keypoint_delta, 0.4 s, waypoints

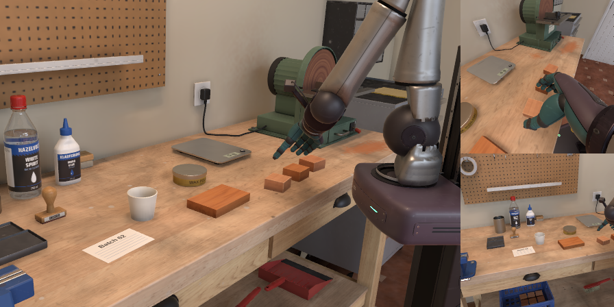R 163 374 1225, -52 81 29, 47 -1 88, 84, tips 15 -3 124, 21 96 125, 4 96 125, -13 97 121, -28 98 106. Camera 490, 2 30 95, 100 -5 0

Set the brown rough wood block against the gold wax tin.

R509505515501503499505498507t500500500i500500500m500500500r500501500l500500500
